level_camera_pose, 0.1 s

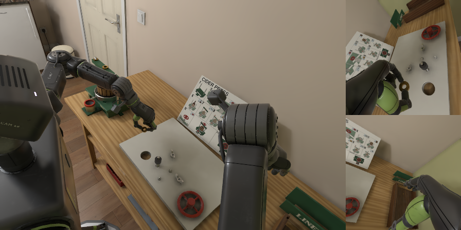R 223 393 267, 0 100 0, 90 0 43, 96, tips 15 -12 123, 21 106 124, 4 106 125, -13 107 122, -28 104 102. L -46 682 636, 0 100 1, -97 0 22, 10, tips 18 -29 107, 18 -64 108, 7 -45 63, -10 -43 56, -22 -42 51. Base. Camera 856, 8 67 74, 99 -12 0
R556598317500600500590500543096t500500500i500500500m500500500r500500500l500500500 L488670409500600501403500522010t500500500i500500500m500500500r500500500l500500500 B500500500

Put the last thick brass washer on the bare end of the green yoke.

L481664422500600501401500514000t500496498i502507497
